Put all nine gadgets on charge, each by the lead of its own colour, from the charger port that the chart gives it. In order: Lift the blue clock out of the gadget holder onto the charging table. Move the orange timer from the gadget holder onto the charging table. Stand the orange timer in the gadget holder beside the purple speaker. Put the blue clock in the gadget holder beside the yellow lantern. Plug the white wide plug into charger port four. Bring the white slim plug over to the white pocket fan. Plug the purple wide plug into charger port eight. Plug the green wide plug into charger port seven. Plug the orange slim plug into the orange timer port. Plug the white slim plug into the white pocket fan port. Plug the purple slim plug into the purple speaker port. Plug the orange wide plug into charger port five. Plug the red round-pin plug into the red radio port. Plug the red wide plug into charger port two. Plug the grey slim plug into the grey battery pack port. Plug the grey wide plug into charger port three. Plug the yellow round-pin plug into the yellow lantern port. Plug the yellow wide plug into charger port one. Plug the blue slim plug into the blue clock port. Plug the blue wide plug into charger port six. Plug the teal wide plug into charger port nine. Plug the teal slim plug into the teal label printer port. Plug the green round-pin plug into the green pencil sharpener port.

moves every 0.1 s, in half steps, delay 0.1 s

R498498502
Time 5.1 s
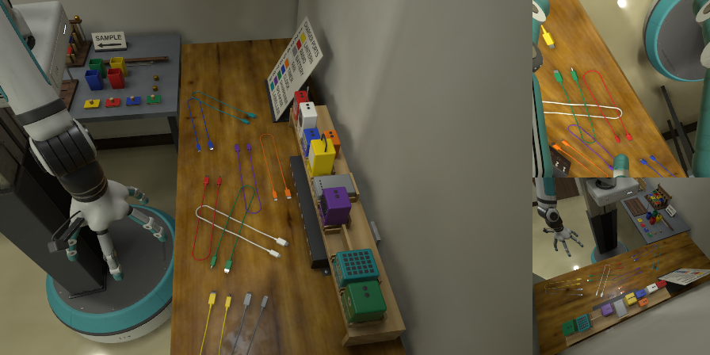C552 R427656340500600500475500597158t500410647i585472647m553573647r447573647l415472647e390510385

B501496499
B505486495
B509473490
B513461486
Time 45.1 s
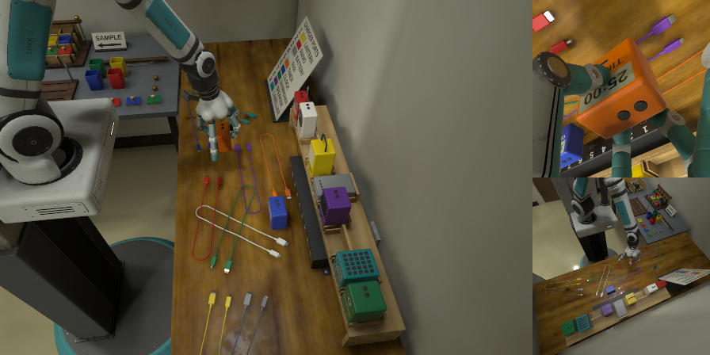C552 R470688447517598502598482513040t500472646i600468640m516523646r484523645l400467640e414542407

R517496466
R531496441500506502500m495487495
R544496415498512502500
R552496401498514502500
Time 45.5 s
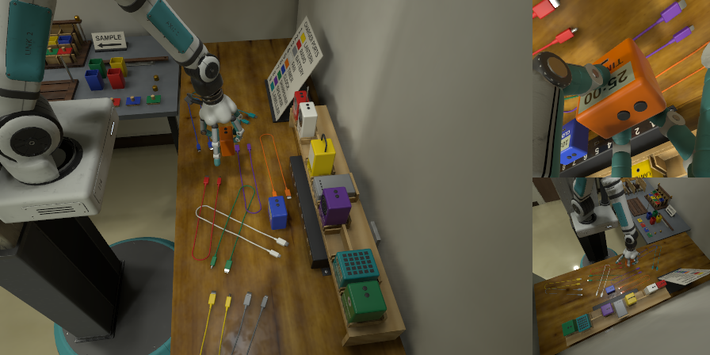C552 R476687435516599501598484508040t500472646i600468640m516522646r484523645l400467640e417542403

R555494399498514504500
R555494399496512504500
R555494397496508502500
R555494397498506502500
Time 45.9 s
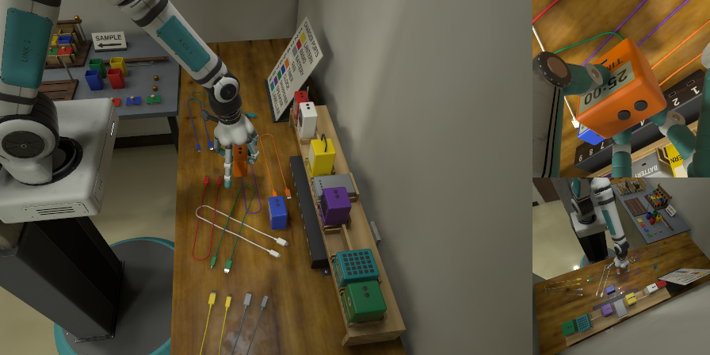C552 R487687416514599498599486500040t500472646i600468640m516522646r484523645l400467640e422543394

R557494397500504502500
R555496399500504502500
R555496399t500516493m494487494r504489496
R555494399500502498500
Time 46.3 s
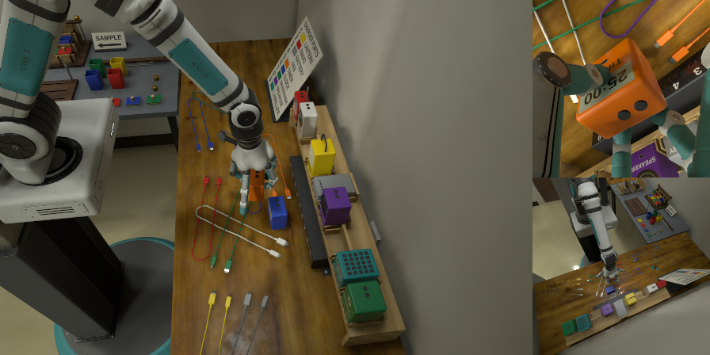C552 R499686394511599499599489497040t500472646i600468640m516522646r484523645l400467640e429546385

R555494397
R557494399500502496500
R556496401500502496500
R562498408500502494500
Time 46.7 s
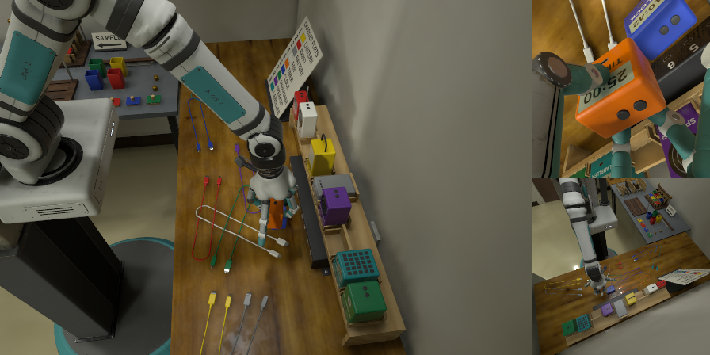C552 R512686372513599499599487496040t500471646i600468640m516522646r484523646l400467640e435550375

R574498418500500492500
R575500442
R565502476498500496500
R550504497
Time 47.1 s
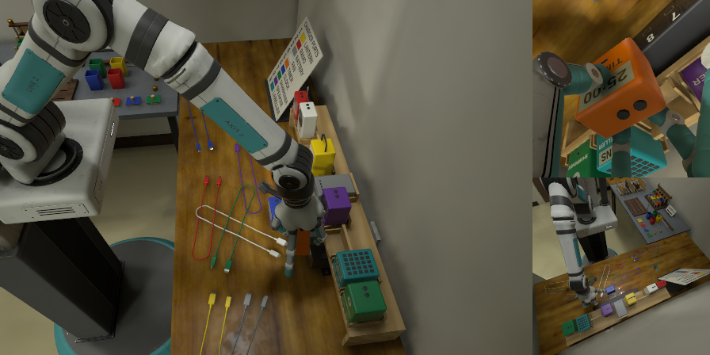C552 R528686356516599500599484496040t500471646i600468640m516522646r484523646l400467640e443558369

R534502503
R526500503
R520498505t500517492m496487494r503490496
R514498506
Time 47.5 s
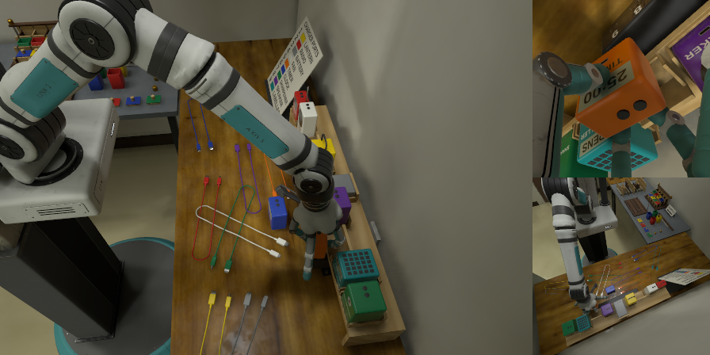C552 R536687357517599499598483496040t500471646i600468640m516522646r484523646l400467640e446561370

R508498510
R504496510
R500496510500498500500
R498498506500492500500
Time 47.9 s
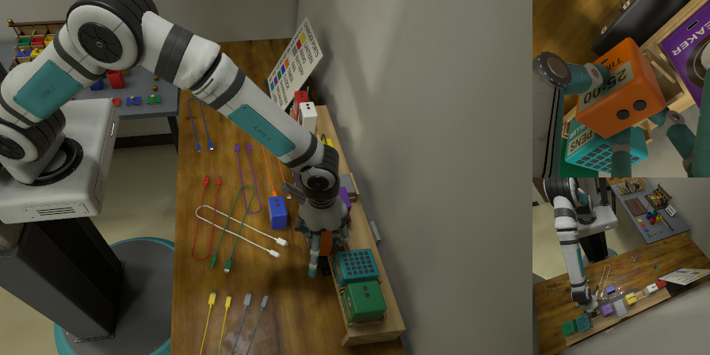C552 R538687359517599499598483496040t500471646i600468640m516522646r483522646l400467640e447562371

R502498502500484500500
R504498498502478500500
R504498496502476500500
R506498496500480498500
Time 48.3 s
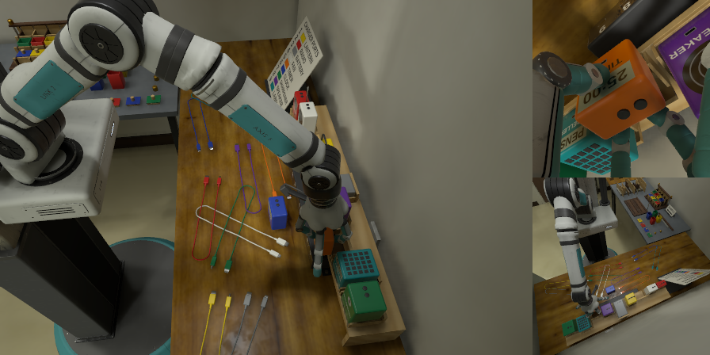C552 R539687359517599502598483509040t500471646i600468640m516522646r483522645l400467640e448563370

R510498498
R512498498
R510498498502504500500
R508496498500506500500
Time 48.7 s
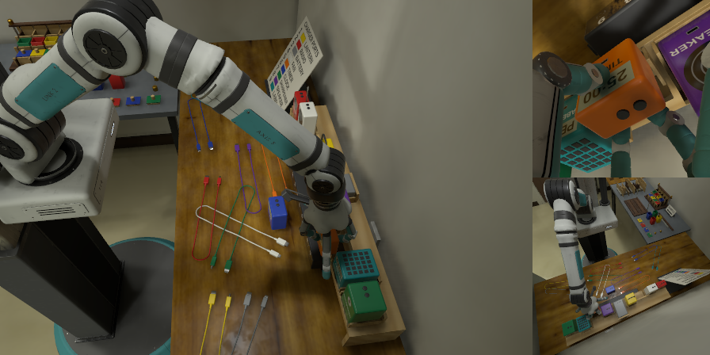C552 R541687359517598503597482515040t500471646i600468640m516522646r483522646l400467640e449565369

R506496500
R502498500500500500500
hold
hold
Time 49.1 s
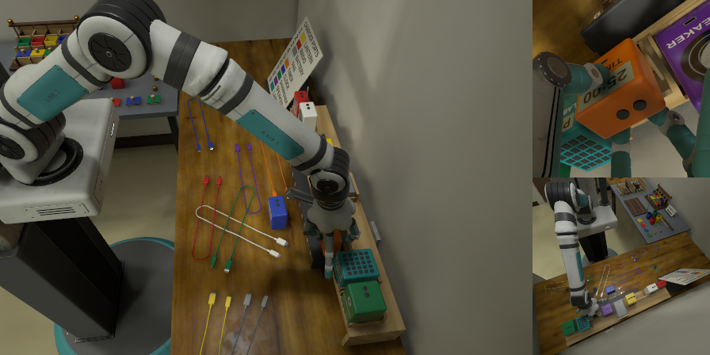C552 R542687359517598502598483513040t500471646i600468640m516522646r483522646l400467640e450565369

Rm497486495r503491497
hold
hold
hold
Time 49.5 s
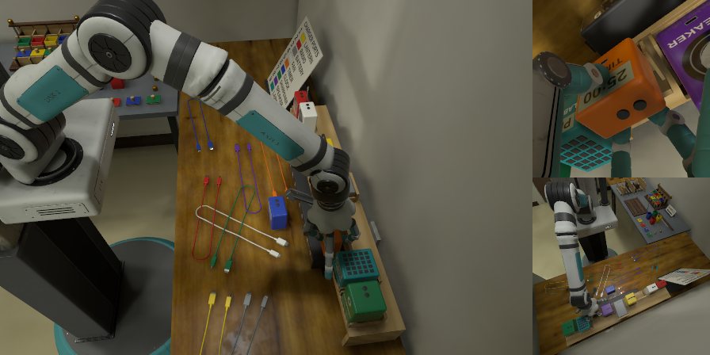C552 R542687359517598502598482513040t500471646i600468640m516522646r484523646l400467640e450565369

R498496502
hold
hold
hold
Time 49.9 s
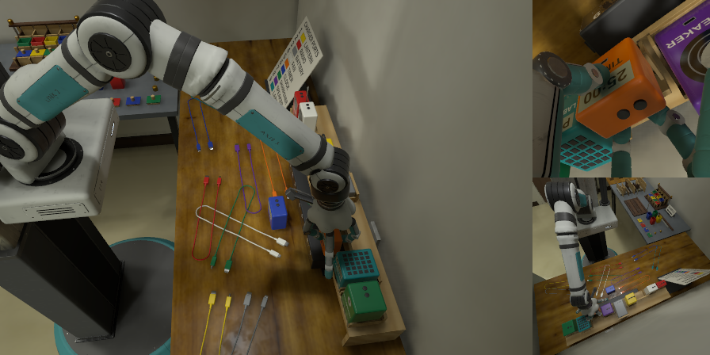C552 R542687359517598502598482513040t500471646i600468640m516522646r484523646l400467640e450565370

R506496500
R512496500
R516498500
R514498502
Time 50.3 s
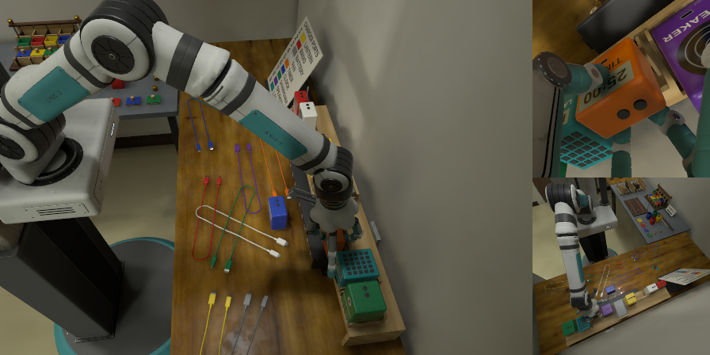C552 R545687359517598502598483513040t500471646i600468640m516522646r484523646l400467640e451567370

R512498502500500494500
R506500500502500488500
R502500498502500488500
R500502498500500490500
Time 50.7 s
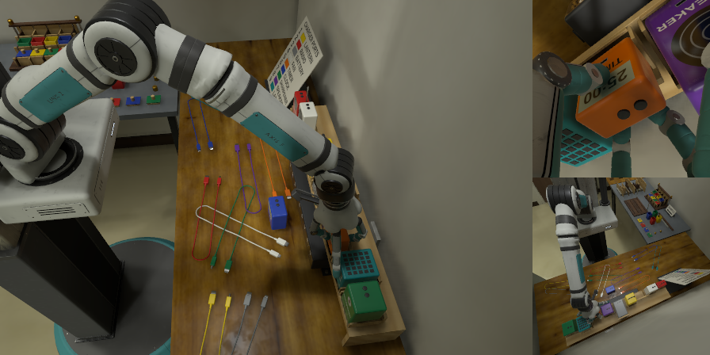C552 R547687359524597503596476513040t500471646i600468640m516522647r484522646l400467640e451566369

R502506500500500494500
R502510500
R502508500500500502500t500517491m497486493r502490496
R502506500500500504500
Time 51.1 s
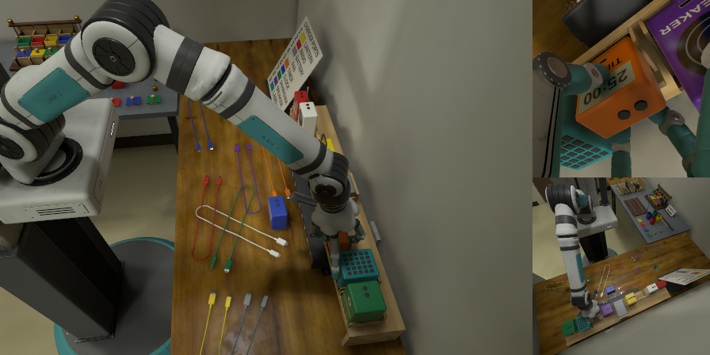C552 R547689359524597503596476512040t500471646i600468640m516522647r484523646l400467640e451567369

R502504502500500504500
hold
R498502500
hold
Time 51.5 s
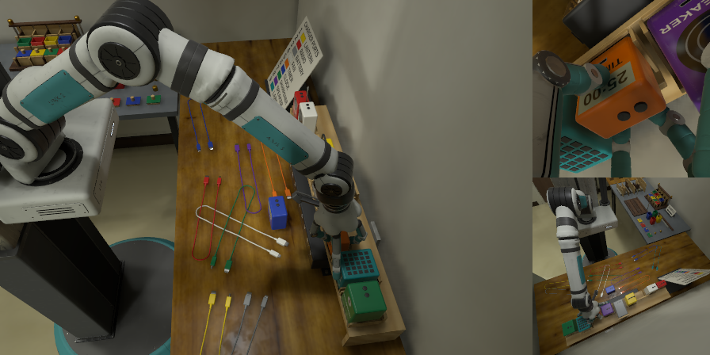C552 R547689359522598503597478512040t500471645i600468640m516522646r483522646l400467640e452568369

Rt500513495m497490496r502492498
Rt500504498m499496499r501497499
Rt500499500m501500500r499500500
Rm501500500
Rt500499500m501500500r499500500
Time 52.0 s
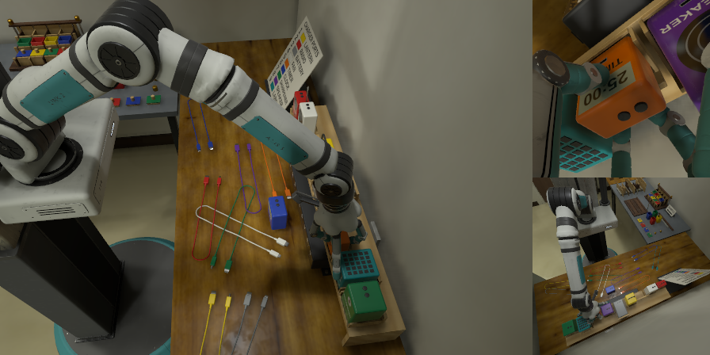C552 R548689359522598503597478512043t500470645i600468640m516524647r483524647l400467640e452568369

Rm501500500r499500500
Rt500497500m502502500r498502500
R498500500t500492500i504499497m506507499r494507499l496499497
Rt500490500i507498495m508509499r493509499l493498495
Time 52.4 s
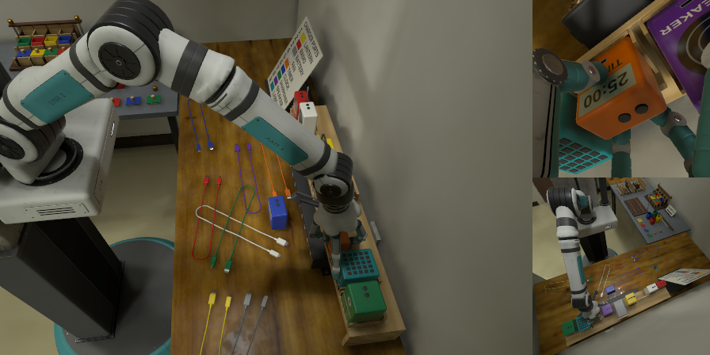C552 R547690359522597503597478512047t500467646i600468640m518525647r482525647l400467640e452568369

Rt500494501i507498495m505506500r495506500l490497492
Ri507498494r498503501l492497493
Ri505498495l496499496
R498496500i506498494l496499496
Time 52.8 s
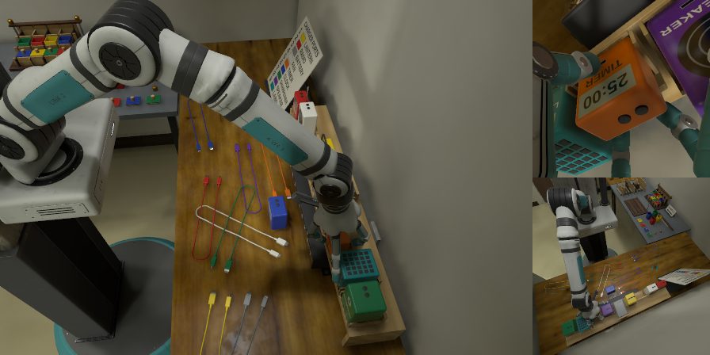C552 R547690359522597503597478512064t500460646i607466635m524532646r476532647l391465633e452568369

R498486500
R498474500l498499498
R498460500l498499498
R498452500
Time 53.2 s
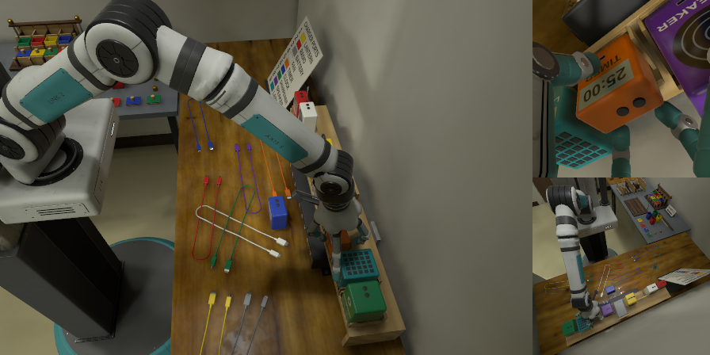C552 R547685359522597503597478512064t500460647i608465634m524532646r476532647l392465634e450566370

R498466500l495498495
R498488498
hold
Rl497499498
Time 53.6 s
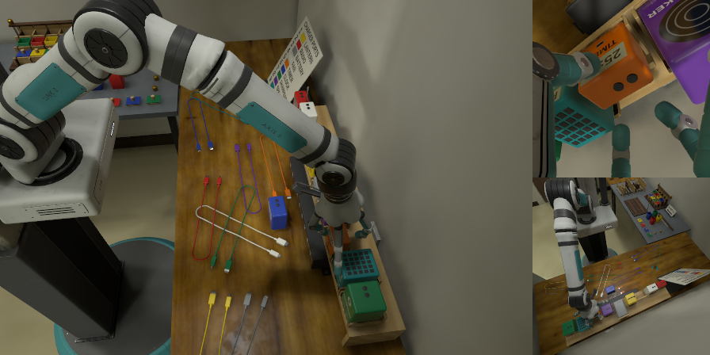C552 R547681359522597503597478512064t500460647i608465633m524532646r476532647l391465633e449564370

R494498500t500498500m501502500r499502500
R474498497l497499497
R448498493t500498500
R418498492m501501500
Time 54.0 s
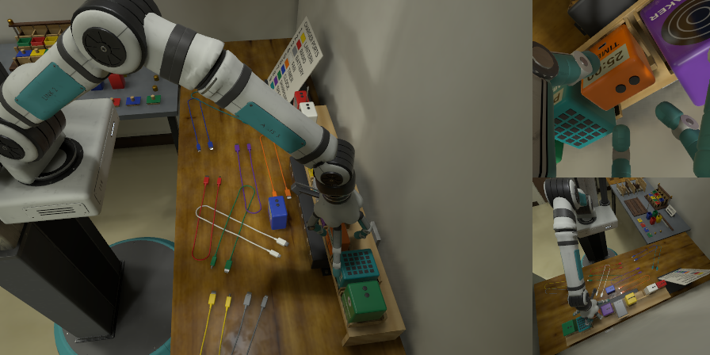C552 R542681359522597503597478512068t500458647i608465633m525534646r475534647l388464630e446561370

R394496495
R388498507500500502500
R395500527500502504500
R420500562
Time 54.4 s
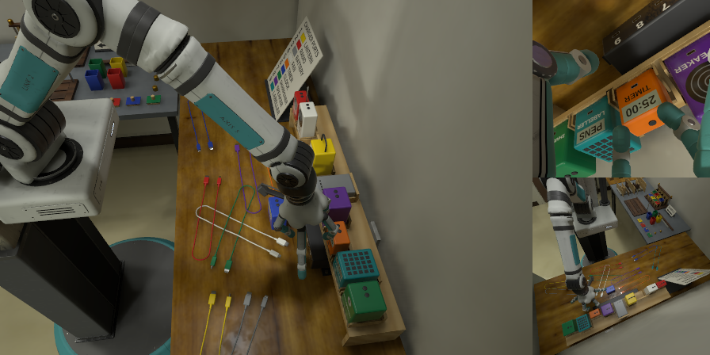C552 R522681359522598503597478512069t500458647i608465633m525534646r475534647l388463630e433549371

R448500593500498504500
R469508607500496502500
R483518608
R492544590500498502500
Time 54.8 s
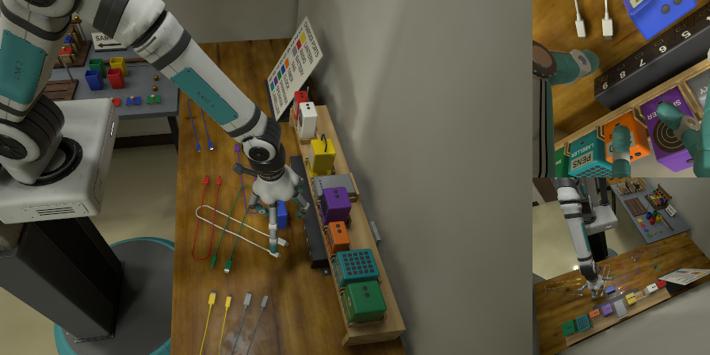C552 R512683383521598502597479513069t500458647i608465633m525534646r475534647l388463629e430546380

R492568566500500506500
R495572536
R498558512502500502500
R498530500
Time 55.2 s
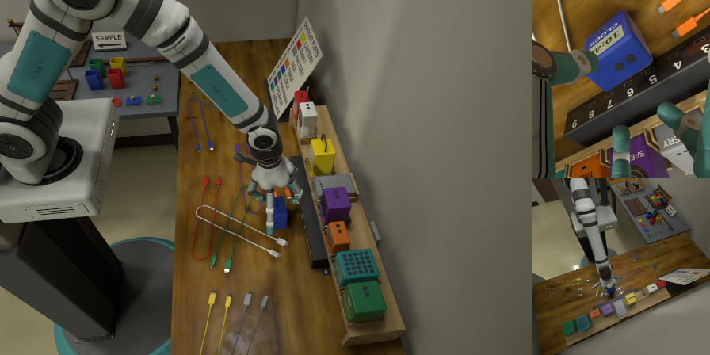C552 R511696392518598502598482513069t500458647i608465633m525534646r475534647l388463629e439554385

hold
R498498498
hold
hold
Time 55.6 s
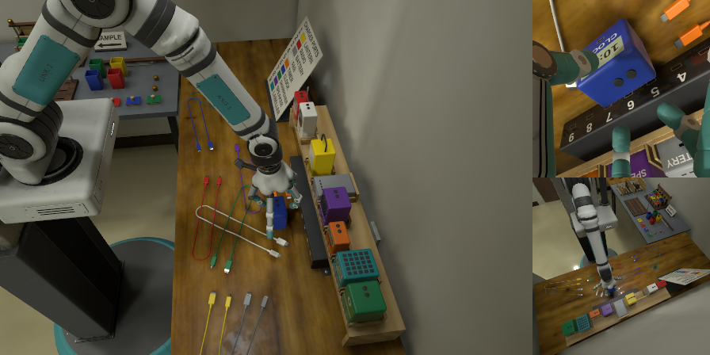C552 R511699392518598503598482513069t500458647i608465633m525534646r475534647l388463629e440554385

hold
R498518498500498500500
R498536496500496500500
R498540496
R500530498
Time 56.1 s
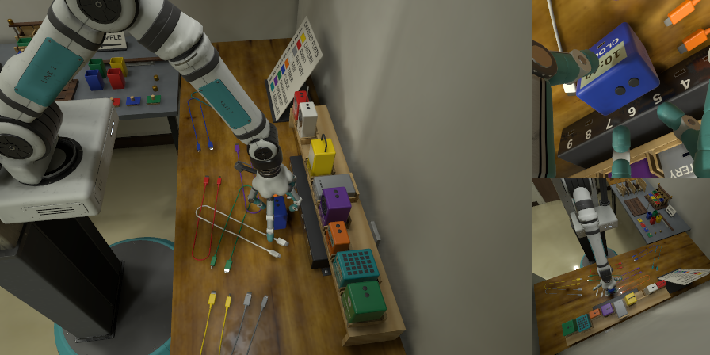C552 R511704392517598503597483515069t500458647i608465633m525534646r475534647l388463629e444558385

R498522500
R498516500
R498510498
hold
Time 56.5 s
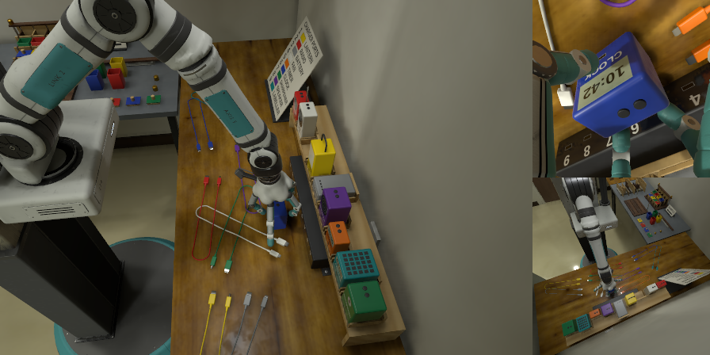C552 R511709392517598503597482515069t500458647i608465633m525534646r475534647l388463629e446561386

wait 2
Rt500503500m498498500r502497500
Rt500505500m497496500r503495500
Rt500505500r503495500
Rt500505500m497496500r503495500
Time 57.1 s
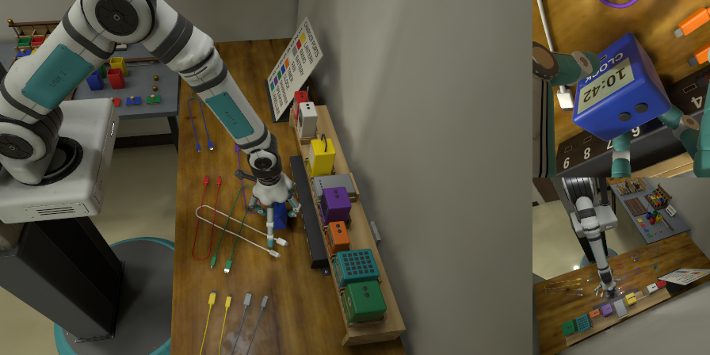C552 R511709392517598503597482515061t500462647i608465633m523531646r478530647l388463629e446561385

Rt500505500m497496500r504495500
Rt500505500m497496500r504495500
Rt500505500m497496500r500500499
Rt500505500m497496500
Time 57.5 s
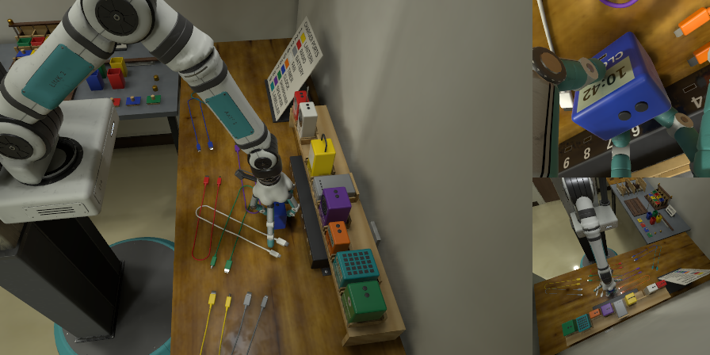C552 R511709392517598503597482515051t500467647i608465633m520527647r480527647l388463629e446561385

Rt500501500m500499500r502498499
Rt500507497i503499497m497495498r506492498l502501502
Rt500513494i501500500m494490495r509488496l506502505
Rt500517492i497501502m491487493r509487494
R498496498i495502504m492488494l506502505
